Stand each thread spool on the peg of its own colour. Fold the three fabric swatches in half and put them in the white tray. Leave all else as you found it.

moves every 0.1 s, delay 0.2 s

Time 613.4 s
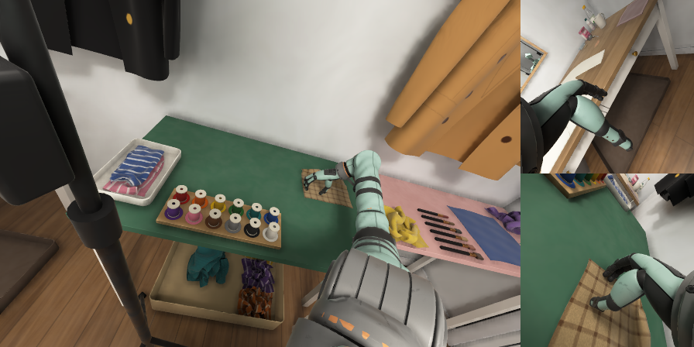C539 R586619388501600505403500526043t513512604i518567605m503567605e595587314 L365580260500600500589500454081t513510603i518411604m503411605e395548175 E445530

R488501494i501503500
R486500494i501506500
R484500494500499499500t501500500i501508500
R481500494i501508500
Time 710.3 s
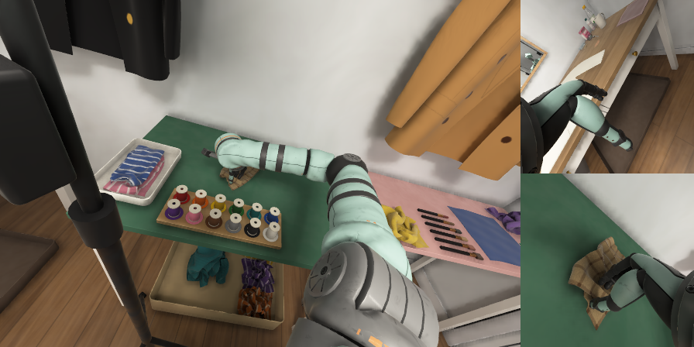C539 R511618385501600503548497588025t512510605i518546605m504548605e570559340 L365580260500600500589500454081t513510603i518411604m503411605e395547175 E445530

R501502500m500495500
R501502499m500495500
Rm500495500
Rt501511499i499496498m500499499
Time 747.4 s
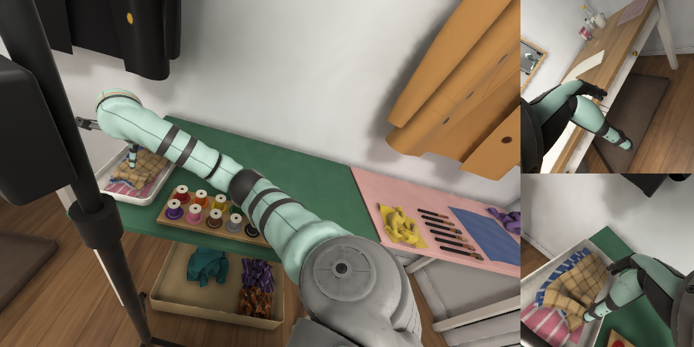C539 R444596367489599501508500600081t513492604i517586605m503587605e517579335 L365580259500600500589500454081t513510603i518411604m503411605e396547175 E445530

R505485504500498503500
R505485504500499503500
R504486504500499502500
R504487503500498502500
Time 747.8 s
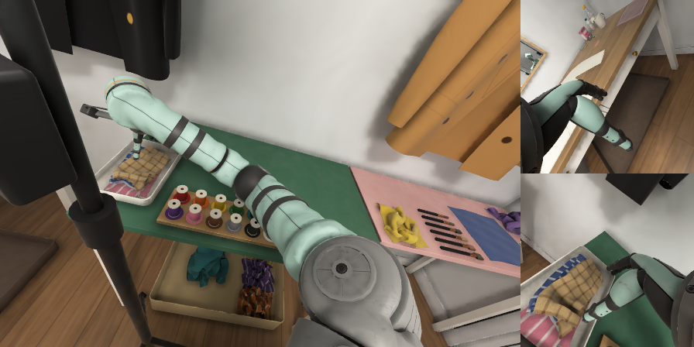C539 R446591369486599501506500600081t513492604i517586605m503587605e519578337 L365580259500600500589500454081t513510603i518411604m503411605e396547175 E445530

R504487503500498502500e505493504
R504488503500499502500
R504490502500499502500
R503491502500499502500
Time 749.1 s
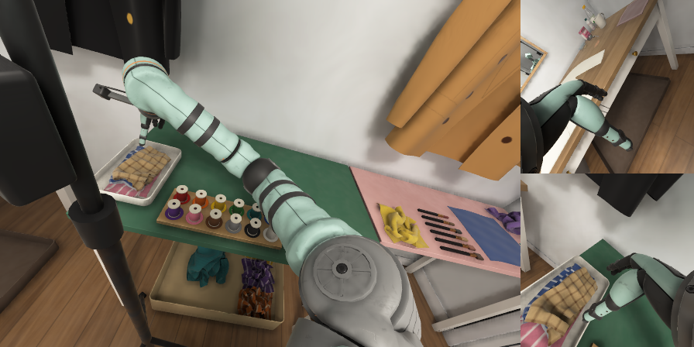C539 R448582372480598501501500600081t513491604i517587605m503587605e523574340 L365580259500600500589500454081t513510603i518411604m503411605e396547175 E445530

R511488502500499498500
R512487502500498498500
R514485502500498498500
R515484503500499498500
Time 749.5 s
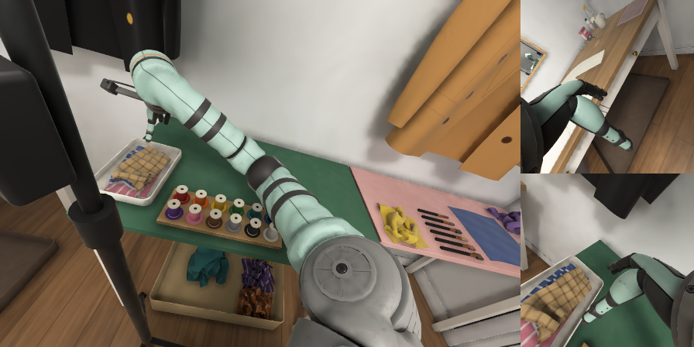C539 R453578373482598500499499600081t513490603i517589604m503590605e526571341 L365580259500600500589500454081t513510603i518411604m503411605e396547175 E445530

R517483504500499498500
R518483503500498498500
R520484503500498498500
R522485503501498498500
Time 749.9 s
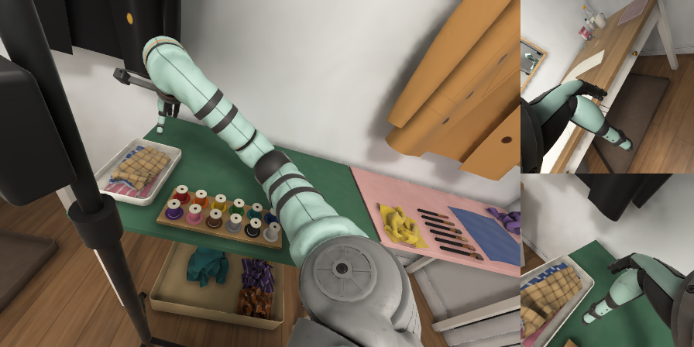C539 R459571375485599500496499600081t513489603i517589604m503590605e531567343 L365580259500600500589500454081t513510603i518411604m503411605e396547175 E445530

R524487502500498498500e519489504
R525489501500498498500e524485504
R526490501500498498500
R527492500500498497500
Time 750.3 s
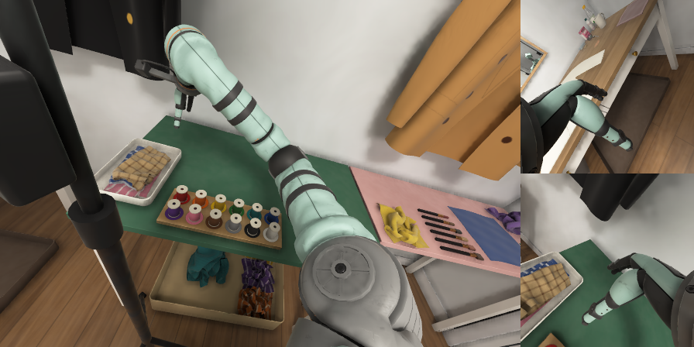C539 R468566377487599500493499600081t513489603i517589604m503590605e538563345 L365580259500600500589500454081t513510603i518411604m503411605e396547175 E445530

R527493500
R527494501500498498500
R526494500500498497500
R526494500500498497500
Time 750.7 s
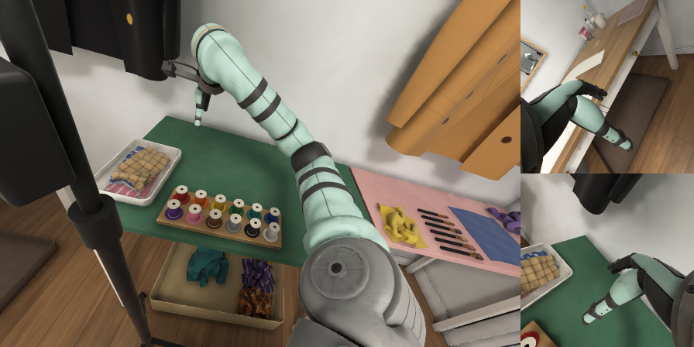C539 R481563377491600500490499600081t513489603i517589604m503590605e553558345 L365580260500600500589500454081t513510603i518411604m503411605e395548175 E445530

R525494500500498498500e516499497
R523494499500499498500e514501497
R522494500500499498500
R521494500500498498500
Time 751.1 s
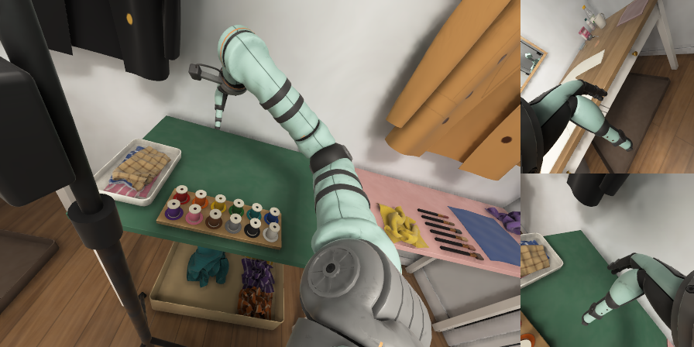C539 R492561378494600500487499599081t513489603i517589604m503590605e562556343 L365580260500600500589500454081t513510603i518411604m503411605e395548175 E445530

R520495499500498498500
R518496499500499498500
R516496499500499498500
R514496499500499498500
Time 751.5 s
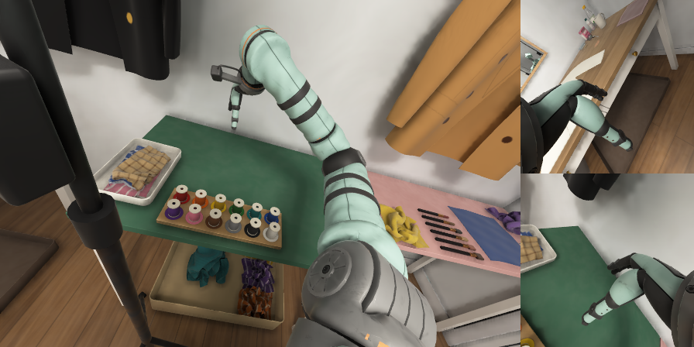C539 R501559378497600500484500599081t513489603i517589604m503590605e569556341 L365580259500600500589500454081t513510603i518411604m503411605e395547175 E445530

R511497499501499498500
R508497499501499498500
R505497499
hold
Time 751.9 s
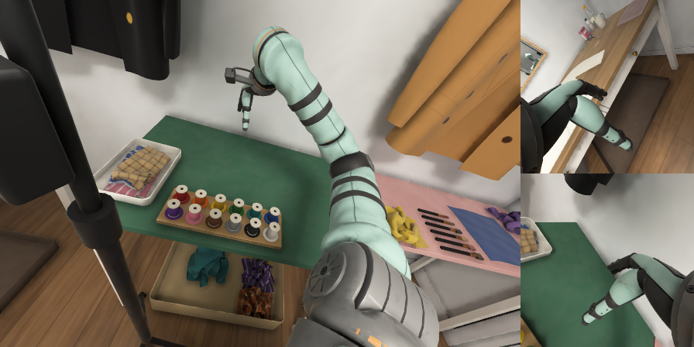C539 R506559378499600501483499598081t513489603i517589604m503590605e571556340 L365580260500600500589500454081t513510603i518411604m503411605e395547175 E445530

hold
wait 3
R500499498
hold
hold
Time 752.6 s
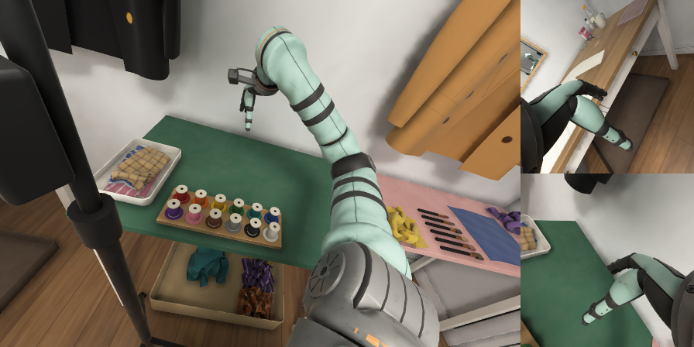C539 R507558378500600501482499598081t513489603i517589604m503590605e572556340 L365580260500600500589500454081t513510603i518411604m503411605e395547175 E445530

hold
hold
hold
hold
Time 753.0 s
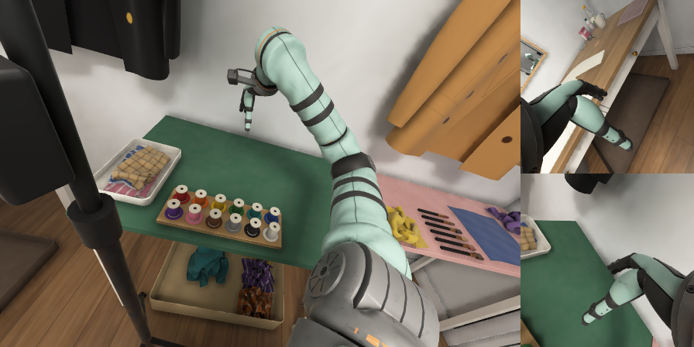C539 R507559378500600501482499598081t513489603i517589604m503590605e572556340 L365580260500600500589500454081t513510603i518411604m503411605e395547175 E445530

hold
hold
hold
hold
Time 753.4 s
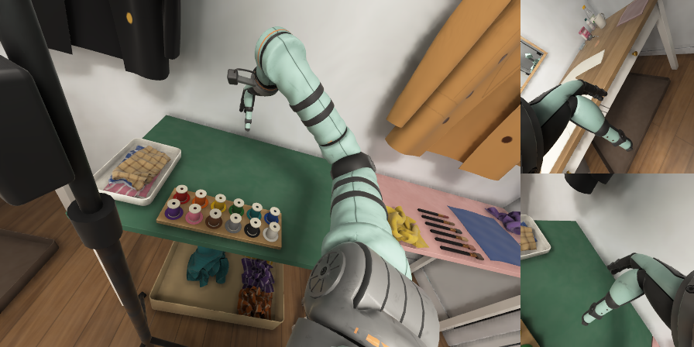C539 R507559378500600501482499598081t513489603i517589604m503590605e572556340 L365580260500600500589500454081t513510603i518411604m503411605e395547175 E445530

done
